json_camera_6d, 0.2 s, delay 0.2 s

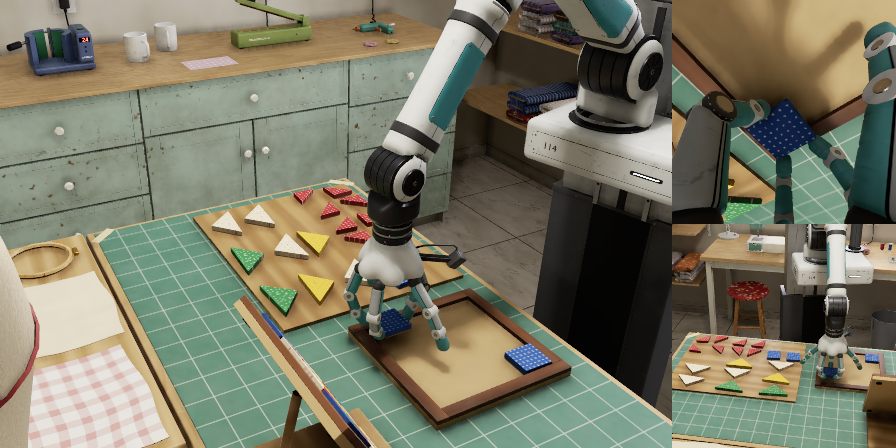R 82 150 1162, -1 88 47, -88 22 -43, 55, tips 0 -35 147, 101 -33 138, 21 28 147, -21 28 147, -102 -33 138. Base. Camera 727, 1 -88 -47
{"arm": {"position": [0.082, 0.150, 1.162], "rotation": [0.480, 0.416, -0.772, -0.877, 0.219, -0.427], "gripper": 0.055, "thumb": [0.000, -0.035, 0.147], "index": [0.101, -0.033, 0.138], "middle": [0.021, 0.028, 0.147], "ring": [-0.021, 0.028, 0.147], "little": [-0.102, -0.033, 0.138]}, "base": [0.000, 0.000, 0.000]}

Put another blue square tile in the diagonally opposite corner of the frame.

{"arm": {"position": [0.084, 0.163, 1.170], "rotation": [0.471, 0.421, -0.775, -0.876, 0.118, -0.468], "gripper": 0.039, "thumb": [0.000, -0.032, 0.146], "index": [0.104, -0.034, 0.136], "middle": [0.021, 0.025, 0.146], "ring": [-0.021, 0.026, 0.146], "little": [-0.104, -0.034, 0.136]}, "base": [0.000, 0.000, 0.000]}
